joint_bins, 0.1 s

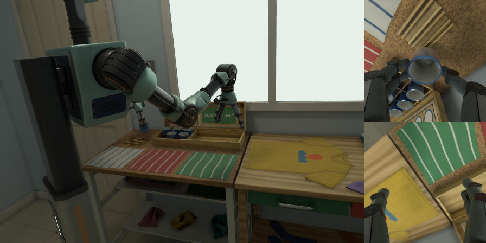R joints 44 -14 71 -11 -116 -85, 607 -129 205, 0 0 -100, 0 100 0, 126, tips 0 -75 146, 12 74 147, -12 74 147. L joints 10 46 91 49 -94 -115, 482 475 120, 12 -5 -99, 44 90 1, 51, tips 0 34 145, 12 -35 146, -12 -33 146. Torso joints 784. Base. Camera -257 -913 599, 57 76 -30, 77 -62 -10

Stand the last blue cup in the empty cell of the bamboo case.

128 128 128 128 128 128 255 128 128 128 128 128 128 128 128 128 130 119 133 120 122 130 74 128 128 128 128 128 128 128 128 128 128 128 128 128
